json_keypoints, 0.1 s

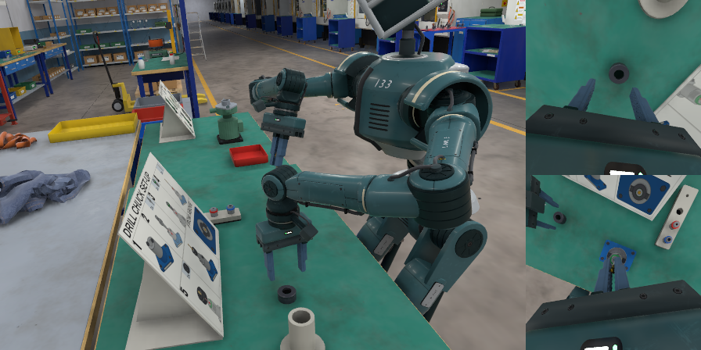R 383 -4 1021, 29 20 -93, 56 -83 0, 7. L 430 249 865, -1 0 -100, 99 15 -1, 63. Base. Camera 599 975 1406, -16 -91 -39, -98 21 -7
{"right": {"points": [347.4, -28.5, 1132.8, 375.2, 6.5, 1020.7, 390.1, -15.5, 1020.7]}, "left": {"points": [431.3, 249.3, 985.0, 471.3, 255.2, 864.7, 389.7, 242.9, 865.3]}, "base": [0.0, 0.0, 0.000]}

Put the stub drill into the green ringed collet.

{"right": {"points": [351.4, -25.4, 1127.7, 381.2, 7.1, 1015.7, 392.7, -9.7, 1015.7]}, "left": {"points": [431.2, 249.2, 985.0, 471.2, 255.2, 864.7, 389.6, 242.9, 865.3]}, "base": [-0.1, 0.0, 0.000]}
